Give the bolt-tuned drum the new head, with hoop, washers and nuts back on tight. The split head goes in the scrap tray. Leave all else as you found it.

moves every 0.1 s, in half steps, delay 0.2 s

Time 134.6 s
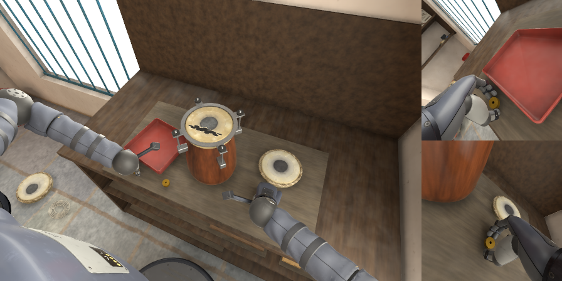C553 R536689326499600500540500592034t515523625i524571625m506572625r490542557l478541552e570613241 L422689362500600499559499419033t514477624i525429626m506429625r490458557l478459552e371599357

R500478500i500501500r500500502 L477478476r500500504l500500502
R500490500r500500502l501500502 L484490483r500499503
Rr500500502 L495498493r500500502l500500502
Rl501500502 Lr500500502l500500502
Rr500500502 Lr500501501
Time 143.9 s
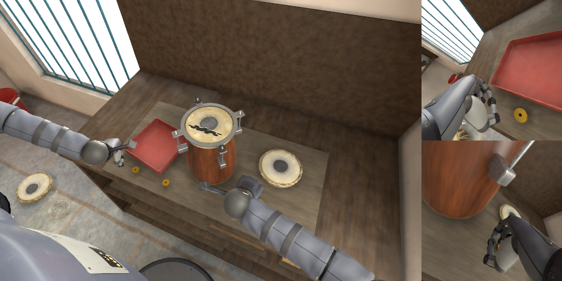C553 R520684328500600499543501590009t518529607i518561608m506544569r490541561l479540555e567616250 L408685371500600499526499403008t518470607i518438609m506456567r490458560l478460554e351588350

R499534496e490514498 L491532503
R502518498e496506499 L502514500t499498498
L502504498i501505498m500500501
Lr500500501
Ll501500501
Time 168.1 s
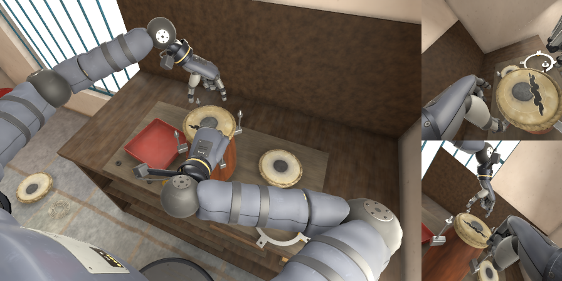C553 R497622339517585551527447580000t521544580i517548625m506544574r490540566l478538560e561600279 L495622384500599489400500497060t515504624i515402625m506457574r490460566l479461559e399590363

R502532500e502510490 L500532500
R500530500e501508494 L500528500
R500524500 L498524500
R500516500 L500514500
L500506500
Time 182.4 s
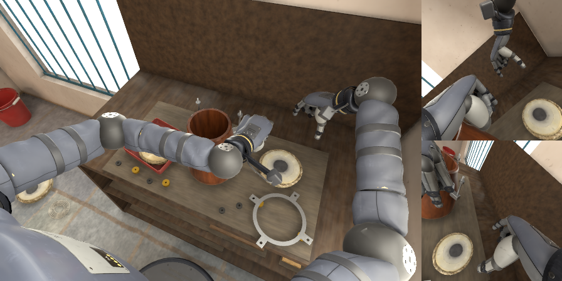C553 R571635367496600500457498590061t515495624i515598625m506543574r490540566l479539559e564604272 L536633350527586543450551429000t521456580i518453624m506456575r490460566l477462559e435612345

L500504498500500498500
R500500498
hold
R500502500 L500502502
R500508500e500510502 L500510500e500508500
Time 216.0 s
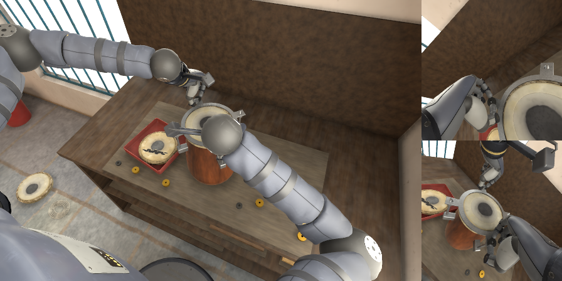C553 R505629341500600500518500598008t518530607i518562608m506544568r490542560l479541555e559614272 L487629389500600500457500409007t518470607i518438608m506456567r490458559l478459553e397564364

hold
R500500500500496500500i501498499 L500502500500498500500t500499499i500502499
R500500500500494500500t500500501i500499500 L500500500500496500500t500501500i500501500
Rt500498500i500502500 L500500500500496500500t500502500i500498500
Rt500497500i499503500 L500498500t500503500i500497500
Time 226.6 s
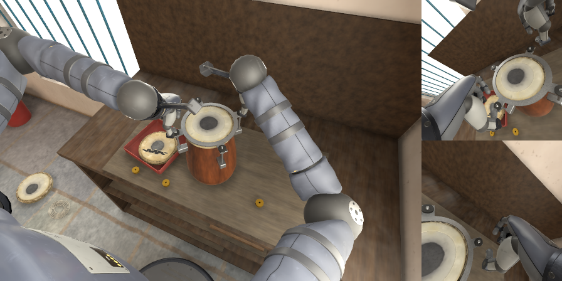C553 R525621372500600500541500591022t517521606i517573608m506543574r490540566l478539559e553606286 L473621356500600501485501401022t517479606i517427607m506456574r490458565l478460558e396565364

L500500498l501500501
L500500498
Ll501500500
hold
hold
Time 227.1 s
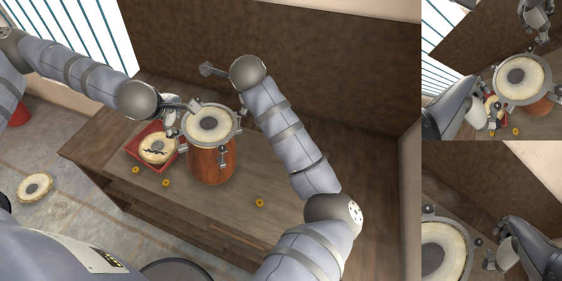C553 R525621372500600500541500591022t517521606i517573608m506543574r490540566l479539559e553606286 L473621356500600501485501401022t517479606i517427607m506456574r490459566l479461560e396565364

Lt500500501i500499502
Lt501505509i500493511m499499511
Lt501516516i501480517m498486534
Lt501527515i503472513m499456547
Lt498528507i506477505m501443537
Lt499517501i506489500m502459516
Lt498507500i504496500m501475502
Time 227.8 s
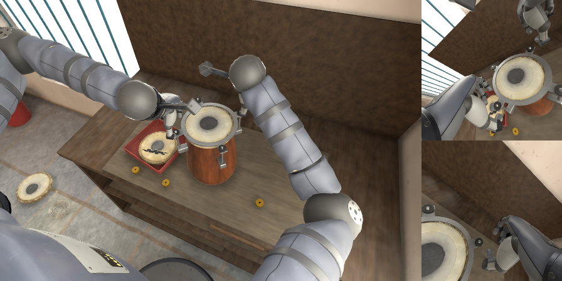C553 R525621372500600500541500591022t517521606i517573608m506543574r490540566l479539559e553606286 L473621356500600501485501401054t518494622i517406624m505443609r490459566l479461560e396565364

Lt499503500
Lm500493500
Rt500500501i499501501
Rt501496508i499506509m499501510
Rt502485516i502519516m499510531
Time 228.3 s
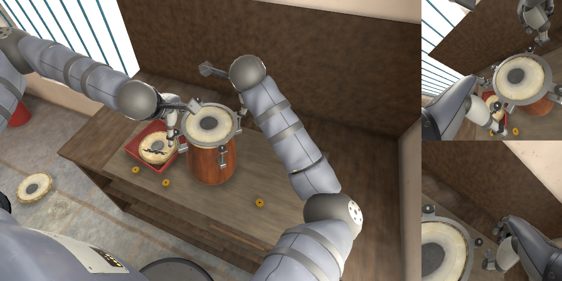C553 R525621372500600500541500591022t517521606i517573608m506543574r490540566l479539559e553606286 L473621356500600501485501401096t515512623i523394624m506394625r490459566l479461560e396565364

Rt500474516i504527514m499538547
Rt500472509i505525506m501553540
Rt498481501i503510501m501551519
Rt498491498i504504499
Rt498497499m500513499
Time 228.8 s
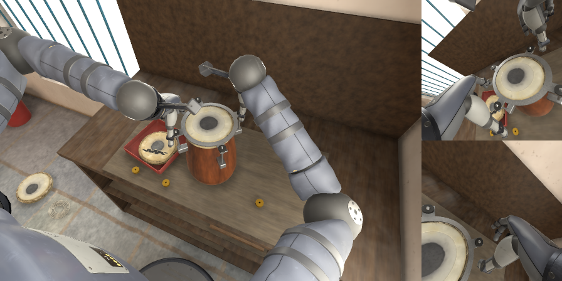C553 R525621372500600500541500591065t518501624i519598625m505564616r490540566l479539559e553606286 L473621356500600501485501401096t515512623i523394624m506394625r490459566l479461560e396565364

hold
R501502492t499511501i500491501m500494499 L494500497t500494501i500508501m500506500e496494499
R507506469t500518502i500484502m500489500 L476506488500502500500t500488501i500514501m500512500e478498501
R512514445t500516501i500485501m500488500 L458514481500506500500t500485501i500514501m500511500e462506500
R517524432t500513500i500488500m500488500 L451528478500508500500t500487500i500511500m500511500e451514501
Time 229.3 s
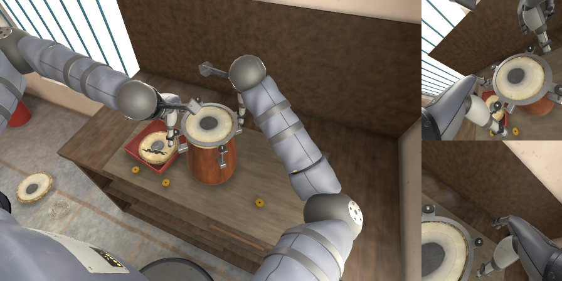C553 R525621372500600500541500591096t515490623i524603624m506604625r490540566l479539559e553607286 L473621356500600501485501401096t515511623i523396625m506395626r490459566l479461560e395565364

R517534430t500512500i500490500m500488500 L455542479500508500500t500487500i500511500m500512500e458522500
R517544432t500512500i500489500m500488500 L462554484500508500500t500487500i500511500m500512500e466528499
R516550436t500504500i500494500m500488500 L470562487500508500500t500488500i500511500m500512500
R513556439t500503500i500495500m500495500 L477566490498508500500t500496500i500505500m500507500
R513560443498502500500t500502500i500497500m500495500 L481570491500508500500t500497500i500504500m500505500
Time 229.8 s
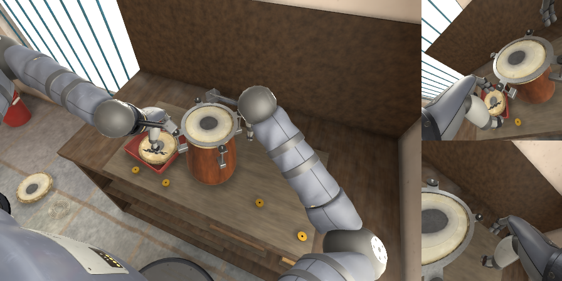C553 R528627357500600501541499591058t515512624i524583626m506586625r490540566l479539559e560613271 L462628351501600501479501402063t515492624i523416626m506413626r490459566l479461560e385569364

R512564449t500499500i500499500m501500500 L485570494500508500500t500501500i500501500m500501500
R511566453t500503499i500497499m500497499r500500499l500500499 L487570494500508500500t500496499i500504499m500503499r500500499l500500499e492532497
R509570455t500499500i500499500m500499500r500501500l500499500 L488570496500508500500t500498500i500501500m500502500r500500501l500501500
R508572459t500505500i500497500m500498500r500500499l500500499e507510438 L490570497500508500500t500497500i500502500m500503500r500500499l500500499
R508574463t500500501i500501500m500500501l500500501 L490570497500508500500t500501500i500499500m500501500r500500501l500500501
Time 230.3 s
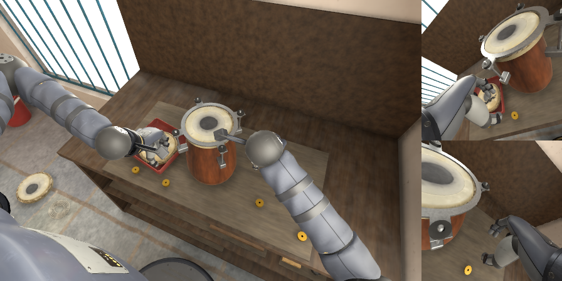C553 R532645340500600500542500591045t515516624i524576625m506577625r490540566l479539559e564619252 L457648349501600500471500404045t515483624i523425625m506423625r490459566l479461559e381580363

R507576467t500501500r500500501 L492570497500508500500t499500500
R507578471500502500500i500501500r500500501 L492570497500508500500
R506578475 L494570499500508500500e501532494
R506580477 L494572499500508500500e505530495
R505578481 L496568497500508500500
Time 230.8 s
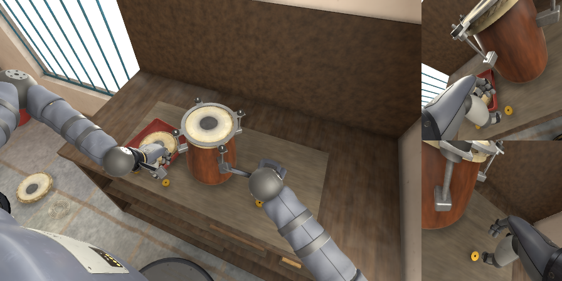C553 R534665331500600500542500591043t515518624i524576625m506576626r490540566l479539560e564622238 L454667348500600500464500407042t515482624i523425625m506425625r490460566l479461560e379590362

R504568486 L496558497500506500500
R501552492 L496544499500506500500
R499528494 L498524500
R500508498 L498508500
hold
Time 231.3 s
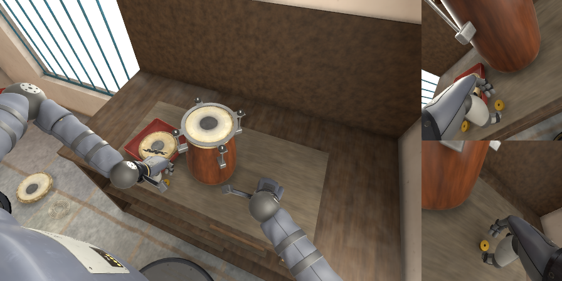C553 R536683326500600500542500591043t515518624i523575625m506576626r490540566l479539560e562627232 L453683347500600500457500409042t515482624i523425625m506425625r490460566l479461560e380598360

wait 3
L500498502
hold
hold
R502514500t500502500i500498500m500497499 L500514500t500499500i500501500m500501500
R502526500500502500500t500505500i500495500m500494499 L500526500t500496500i500504500m500505500e509512497
R502528500 L500528498e511516496
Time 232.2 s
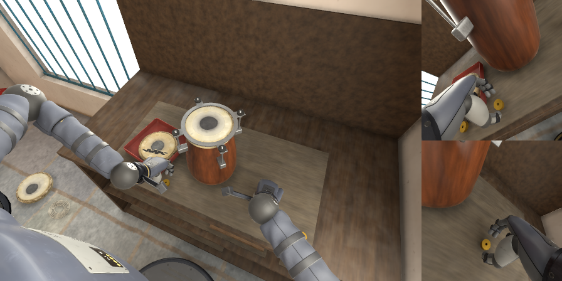C553 R536684326500600500542500591043t515518624i523575625m506576626r490540566l479539560e561627231 L453684348500600500457500410042t515482624i523425625m506425625r490460566l479461560e380598360

R502522500t500504500i500495500m500495500 L500522498t500496500i500504500m500505500e509512497
R500512500t500504500i500495500m500496500 L500514498t500496500i500504500m500505500
R498504500i500495500m500496500 L500504500i500504500m500505500
Rt500504500i500495500m500496500 Lt500497500i500504500m500505500
Rt499504500i500495500m500496500 Lt500496500i500504500m500505500
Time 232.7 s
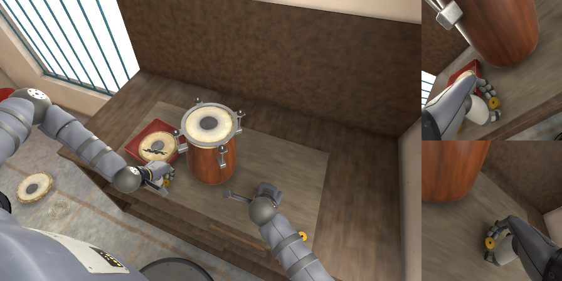C553 R536690326500600500543500590030t515524624i523569625m506569625r490540566l479539560e560629231 L453690347500600500457500410031t515477624i523430625m506431625r490460566l479461560e381601359

Rt499504500i500495500m500496500 Li500504500m500505500
Rt500499500i500499500m500495500 Lt500496500i500504500m500505500
Rt501506498i500498499m500498499r500500499l500500499 Lt500501500i500504500m500499500
R500496500t502514496i499495498m500496498r500500497l500500497 L500496500t500498500i501500500m500501500
R500480502500496500500t501517496i499493498l501500497e512486504 L500480500502498500500t501491498i500502499m500504498r500500499l500500499
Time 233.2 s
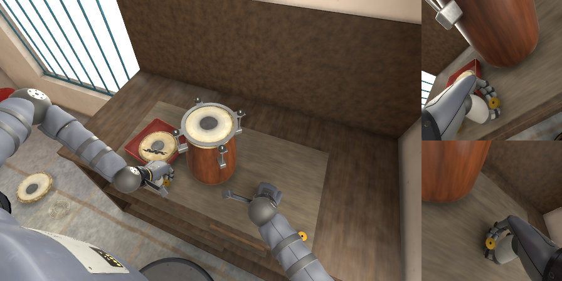C553 R536690326500600500543500590022t515526625i524563626m506564625r490540566l479539560e560629231 L453690348500600500457500410022t515474624i523436625m506438626r490460566l479461560e381601359

R499456508500490500500t501512497i499494498r500500497 L500456500502496500500t502484496i499505498m500508497r500500497l501500497
R494428525500464500500m500494497r500500497l501501497 L502424500500486500500t501487496m500506497e495466509
R486406540500436500500i499493498r500500497 L502398500498476500500t501488497i499506498m500507497r500500497e498456512
R485390546500420500500t501512497r500500497 L506382501500470500500t501487497i499507498r500500497l501500497e506452515
R485380546500412500500t501515496i499492498m499493498r500500497l500500498 L508376503500468500500t501485496i499508498m500508497e516452513
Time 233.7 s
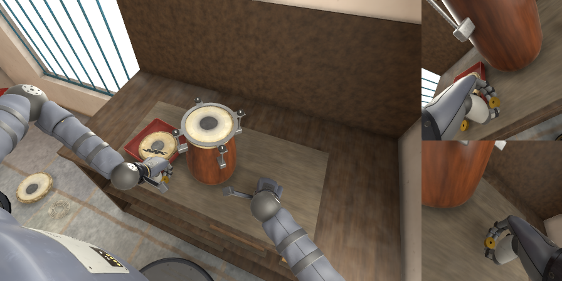C553 R535682329500600500532500595020t515529624i524563625m506564625r490540562l479539556e564624233 L453681348500600500461500408020t515472624i524436625m506438625r490460564l479461558e380597360

R487376545500410502500t501516496l500500498 L512374504500468500500t501483495i499508498m499509497r500500497e524448514
R487374547500410502500t501516495r500501497l500500498 L514372504500470500500r500500497l500500498e530442513
R484376550500410502500m500492497l500501498 L519374507500474502500l500500498e535440511
R481378558502408502500e486466605 L525374510500476502500r500499497l500500498e541410508
R476386567502408502500i498491497r499501499 L532378513500480500500e546370501
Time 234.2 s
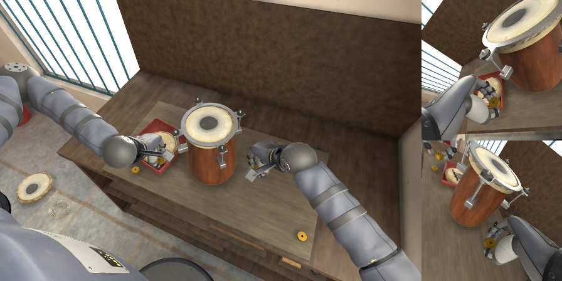C553 R532651340501600499457501590019t515529624i524563625m506564625r491540558l479540553e573605246 L456649349501600500488501401019t515472624i524437625m506439625r490460560l479461554e384584364

R472400577500410500500 L540384516500482500500e546362489
R471426581500420500500 L546412519500488500500i499509497r499499499l500499499e541390482
R471450581500430500500r500502499l500501499 L550442520498492500500e539432484
R474468577500440500500 L546474519e534470491
R478482567500450500500 L532508515500498500500r500499499l500499499
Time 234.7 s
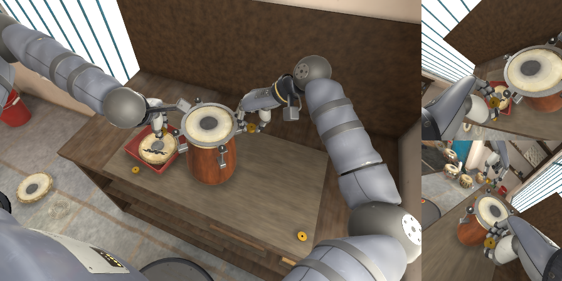C553 R525624359500600500405500531019t515529624i524562625m506564625r490541556l479541551e563594280 L465619352500600501506501400019t515472624i524437625m506439625r490459557l479460552e395555363

R483494548500464498500 L517528509
R492498523502482498500 L508522503
hold
hold
R502500498
